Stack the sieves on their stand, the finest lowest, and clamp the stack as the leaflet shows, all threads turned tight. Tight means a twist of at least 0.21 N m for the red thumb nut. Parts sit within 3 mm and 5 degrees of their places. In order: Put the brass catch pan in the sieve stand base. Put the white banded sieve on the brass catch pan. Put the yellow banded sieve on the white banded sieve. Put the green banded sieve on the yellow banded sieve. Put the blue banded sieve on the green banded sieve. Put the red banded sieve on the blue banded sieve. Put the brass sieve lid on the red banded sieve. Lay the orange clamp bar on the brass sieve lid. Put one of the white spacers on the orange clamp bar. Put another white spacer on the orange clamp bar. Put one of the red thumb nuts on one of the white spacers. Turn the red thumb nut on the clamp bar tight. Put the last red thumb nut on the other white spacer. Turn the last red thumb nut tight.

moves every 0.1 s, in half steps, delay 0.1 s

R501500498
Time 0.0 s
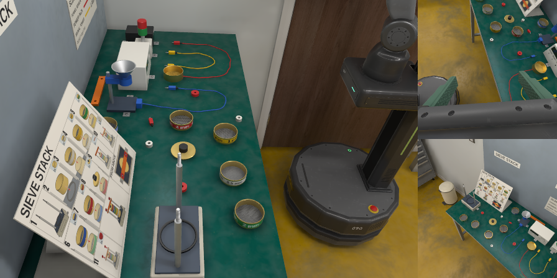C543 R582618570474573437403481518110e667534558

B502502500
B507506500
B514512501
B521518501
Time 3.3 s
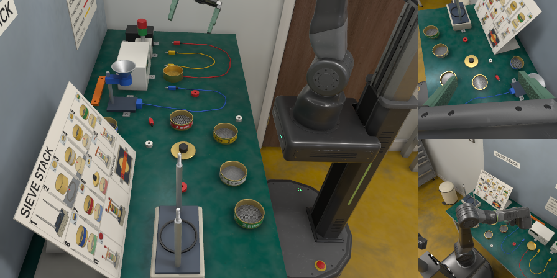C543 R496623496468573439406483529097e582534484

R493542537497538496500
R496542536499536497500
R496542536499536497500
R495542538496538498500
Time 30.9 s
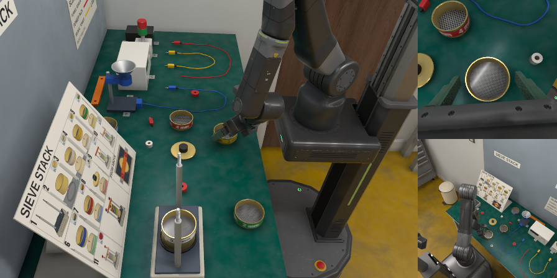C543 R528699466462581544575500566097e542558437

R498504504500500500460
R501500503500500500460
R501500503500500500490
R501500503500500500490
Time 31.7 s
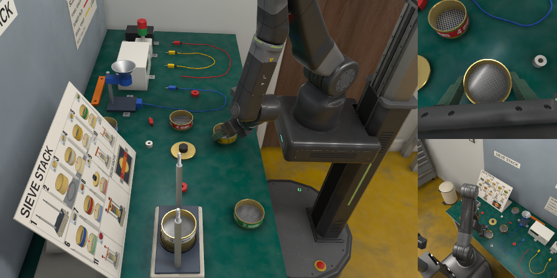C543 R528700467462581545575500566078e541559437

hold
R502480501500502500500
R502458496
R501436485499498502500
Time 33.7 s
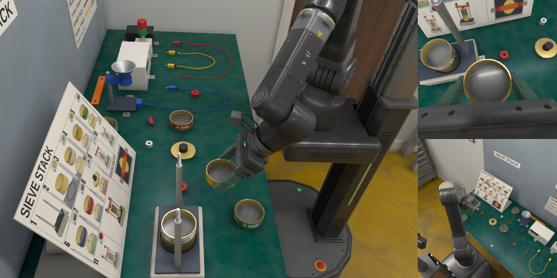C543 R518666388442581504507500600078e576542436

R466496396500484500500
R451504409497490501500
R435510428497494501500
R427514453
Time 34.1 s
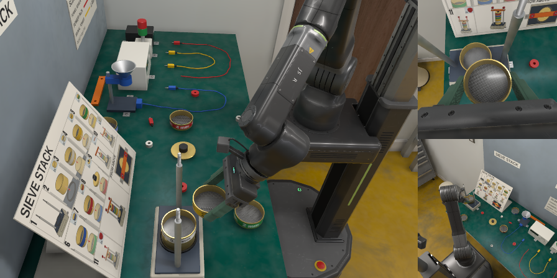C543 R507667365442581499498500600078e568550424

R427512475
R440508491
R458506499
R481502502
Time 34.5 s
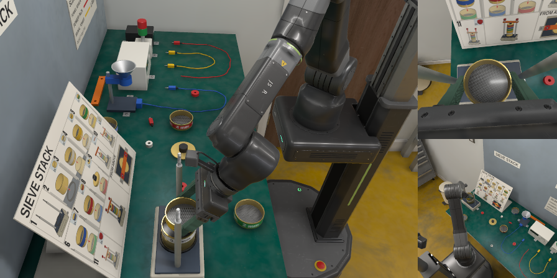C543 R494669361442581498497500600078e560555421

R496498503
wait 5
R503496504
hold
hold
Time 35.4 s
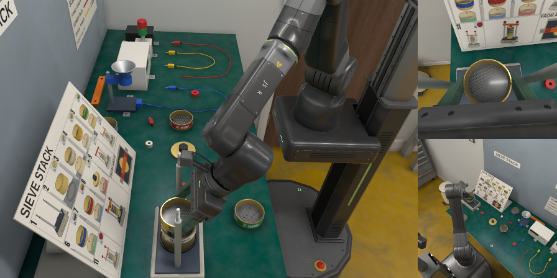C543 R493669362441581498497500600078e560555421

hold
R502508501
R504516502
R502518501
R501514503
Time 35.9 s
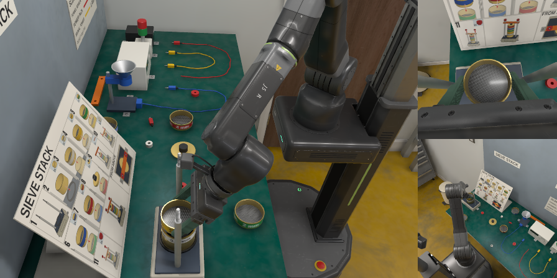C543 R493672361441581498497500600078e560556420

R501514503
R503512504
hold
hold
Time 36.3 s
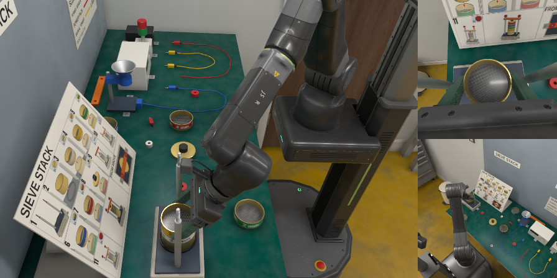C543 R493675362441581498497500600078e558558419

hold
R502500501500500500510
hold
hold
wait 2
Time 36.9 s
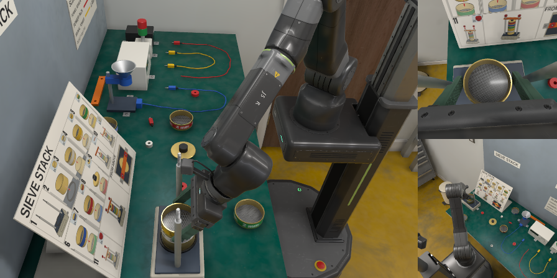C543 R493675362441581499497500600088e558558419

hold
R514482503
R530468503
R555462507
R576468513500500500509
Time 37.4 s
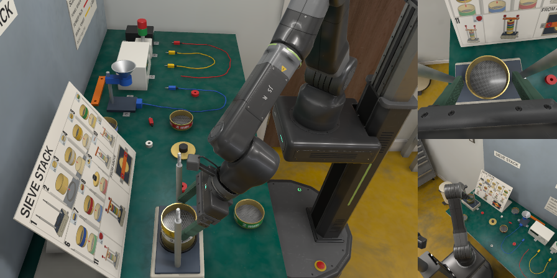C543 R497671362441581498497500600088e561556420

R592480525500498500500
R598496541500496500500
R597510552499496502500
R595516556499494502500
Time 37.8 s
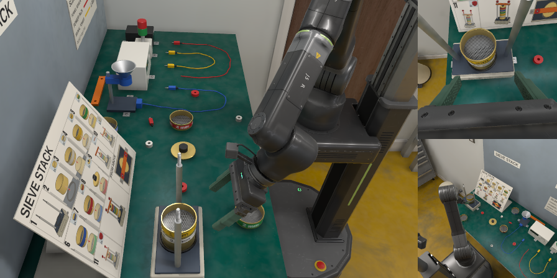C543 R520669369441580497495500600097e575547426

R595520556502494501500
R593524555502494501500
R592532554500492500500
R584540552500492500500
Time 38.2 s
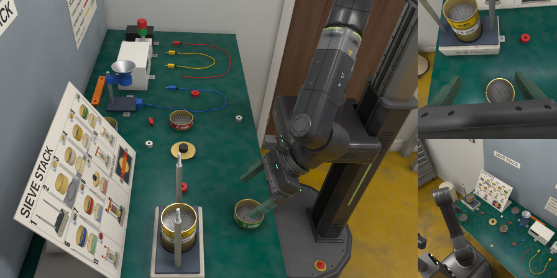C543 R540674380440580493489500599097e584544428

R560554541500494500500
R534566526500496500500
R509560513
R495542506
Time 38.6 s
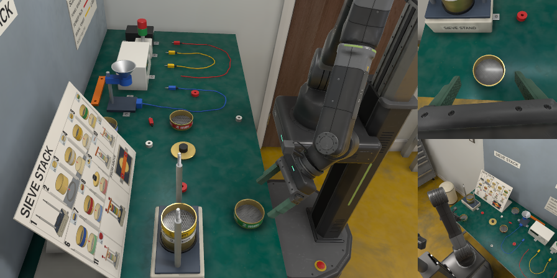C543 R549685386440579491486500599097e586547420

R491520505
hold
hold
hold
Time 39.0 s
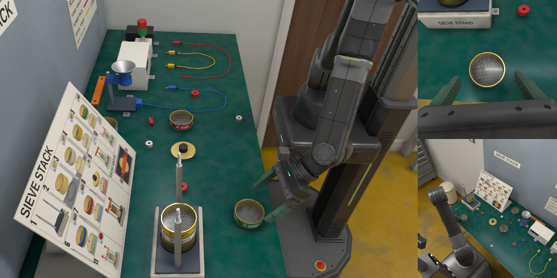C543 R548689387440580492486500599097e585551415

R489512499
R479528497
R471538495
R469538496
R473532500
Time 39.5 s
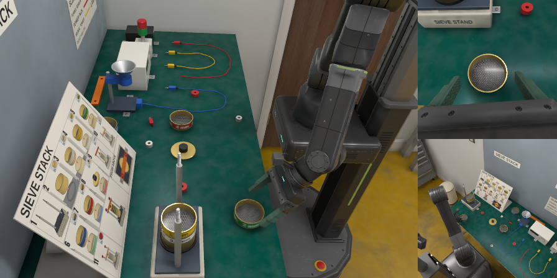C543 R543696386440580492486500599097e580557408

R480524499499500502460
R489514499499500502460
R497506501500500500460
hold
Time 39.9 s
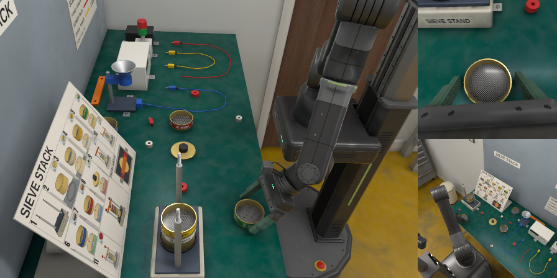C543 R539700385440579492486500599089e577560405

R499498502500500500460
R499498502500500500490
R501498503500500500490
R502498501500500500490
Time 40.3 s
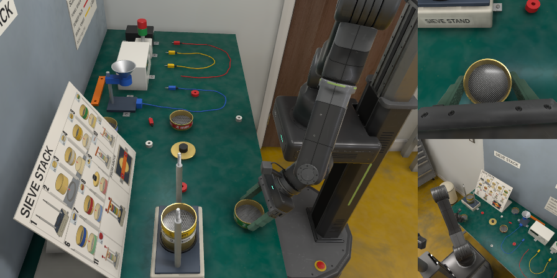C543 R539700385440579492486500599078e577560405

hold
hold
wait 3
R499478502
R497456501
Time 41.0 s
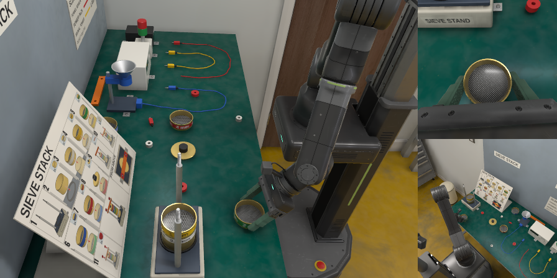C543 R539700385440580492486500599078e577560405

R493432496
R482416487500502500500
R464410473500504500500
R449414464500506500500
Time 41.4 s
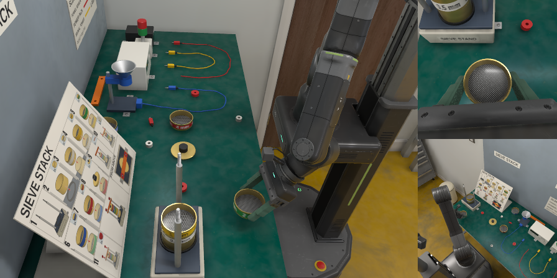C543 R536685383440579492487500599078e579550417

R438422454500506500500
R433426449500506500500
R430430448499506502500
R428436447497506501500
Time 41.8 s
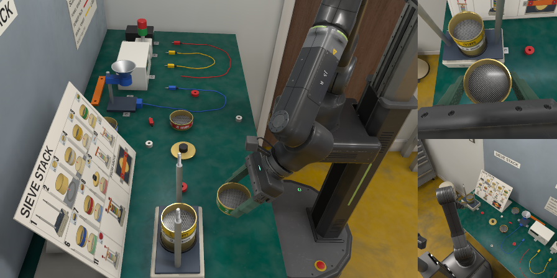C543 R523668373440580496492499600078e577545428

R422458450499506502500
R415482456499508502500
R416500472
R422508486
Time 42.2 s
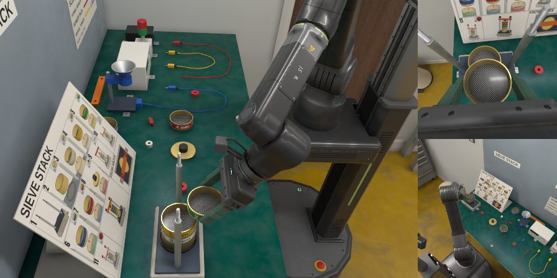C543 R503662362439580499497500600078e568550425

R439508497
R460506500
R481500502
R496498503500500500500
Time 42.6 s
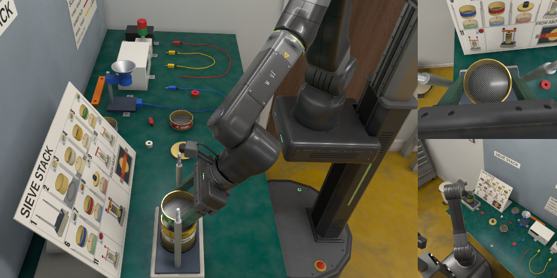C543 R493663362439579498497500600078e563553423

hold
hold
R504508502
R504516502
R502518501
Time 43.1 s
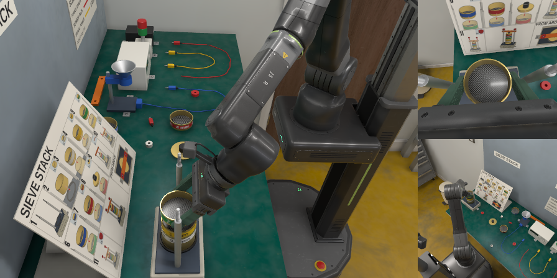C543 R493664362439579498497500600078e562553423

R501514503
R503514504
R503512504
hold
